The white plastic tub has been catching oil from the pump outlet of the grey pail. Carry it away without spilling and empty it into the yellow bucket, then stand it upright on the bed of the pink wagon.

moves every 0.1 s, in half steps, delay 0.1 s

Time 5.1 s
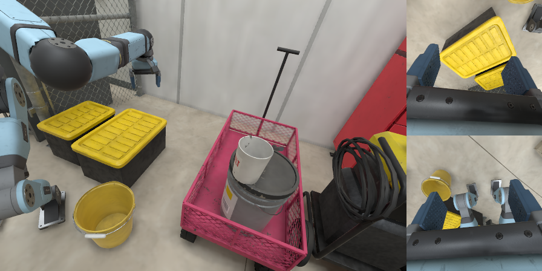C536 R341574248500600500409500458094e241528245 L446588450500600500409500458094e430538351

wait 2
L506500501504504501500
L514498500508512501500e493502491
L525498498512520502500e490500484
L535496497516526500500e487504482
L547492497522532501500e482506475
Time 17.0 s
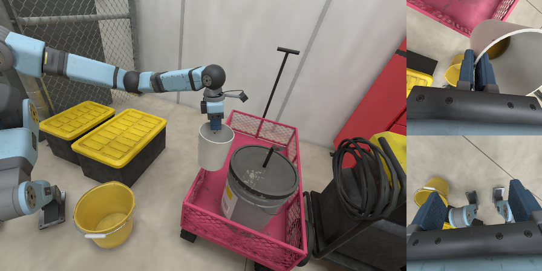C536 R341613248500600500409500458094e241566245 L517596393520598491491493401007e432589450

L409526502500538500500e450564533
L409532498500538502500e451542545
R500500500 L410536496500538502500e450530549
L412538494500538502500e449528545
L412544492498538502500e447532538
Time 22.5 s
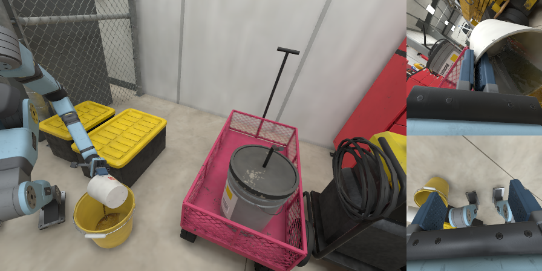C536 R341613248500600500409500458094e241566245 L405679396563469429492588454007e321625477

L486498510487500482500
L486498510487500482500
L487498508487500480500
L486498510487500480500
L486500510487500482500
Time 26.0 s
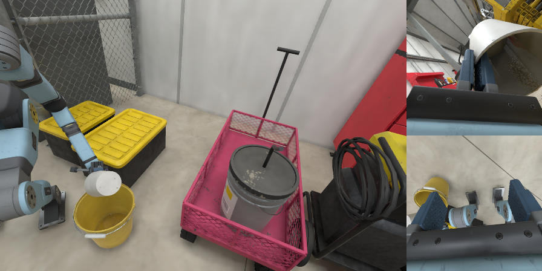C536 R341613248500600500409500458094e241566245 L399679400547436440518574435007e323634468

hold
hold
hold
hold
hold
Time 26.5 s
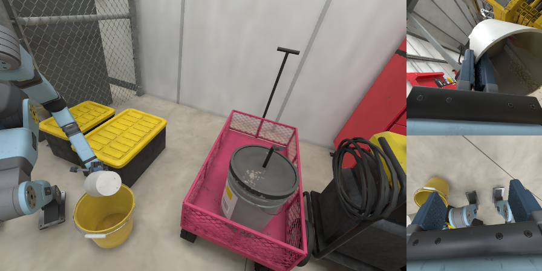C536 R341613248500600500409500458094e241566245 L399679400547436440518574435007e323634468

hold
hold
hold
hold
hold
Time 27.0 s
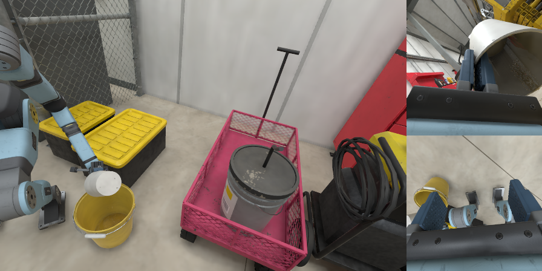C536 R341613248500600500409500458094e241566245 L399679400547436440518574435007e323634468

hold
hold
hold
hold
hold
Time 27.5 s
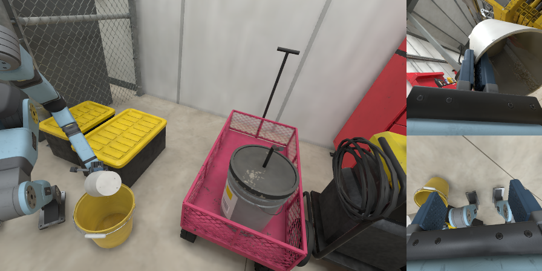C536 R341613248500600500409500458094e241566245 L399679400547436440518574435007e323634468

hold
hold
hold
hold
hold
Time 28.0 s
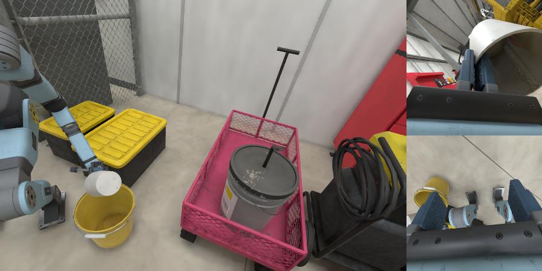C536 R341613248500600500409500458094e241566245 L399679400547436440518574435007e323634468

hold
hold
hold
hold
hold
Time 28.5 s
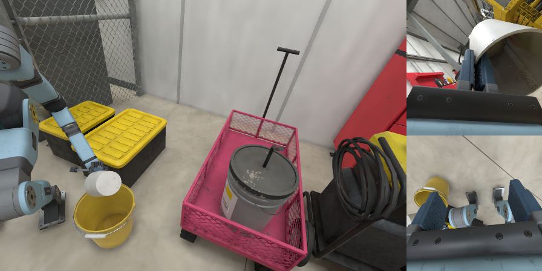C536 R341613248500600500409500458094e241566245 L399679400547436440518574435007e323634468

hold
hold
hold
hold
hold
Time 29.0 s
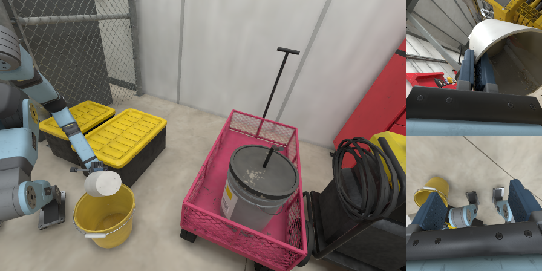C536 R341613248500600500409500458094e241566245 L399679400547436440518574435007e323634468

hold
hold
hold
hold
hold
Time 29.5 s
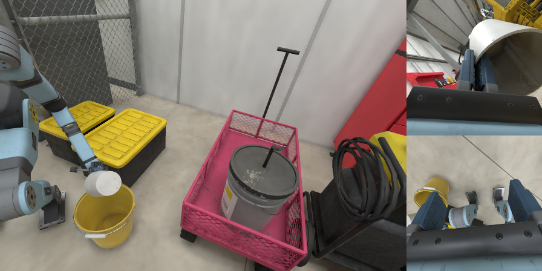C536 R341613248500600500409500458094e241566245 L399679400547436440518574435007e323634468

hold
hold
hold
hold
hold
